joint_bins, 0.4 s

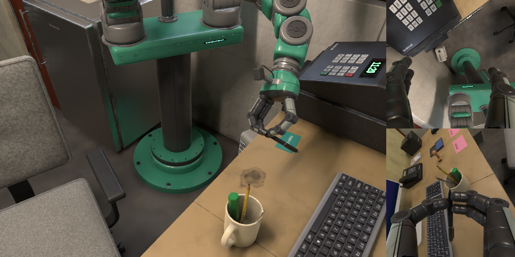R joints 3 20 -23 8 -34 25 -139, 859 -54 960, 59 -56 -59, -80 -30 -52, 3, tips 0 -12 129, 12 8 130, -12 9 130. L joints 0 2 3 21 -7 31 83, 482 254 1143, 0 0 -100, -11 -99 0, 126, tips 0 75 145, 12 -74 147, -12 -74 147. Camera 1269 -380 1428, -70 26 -67, 36 93 0

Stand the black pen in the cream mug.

130 132 120 130 69 131 97 0 128 128 128 128 128 128 128 128 128 128 128 128 128 128 128 128 255 128 128 128 128 128 128 128 128 128
